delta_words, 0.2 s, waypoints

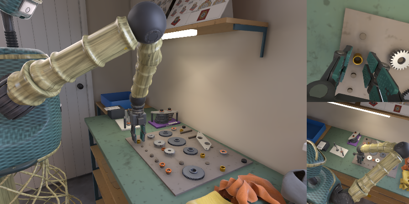R -85 458 949, -1 100 1, 91 0 41, 35. Base. Camera 499, 0 26 97, 100 0 0

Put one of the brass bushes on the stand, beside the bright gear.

R down 8 tipaway 0
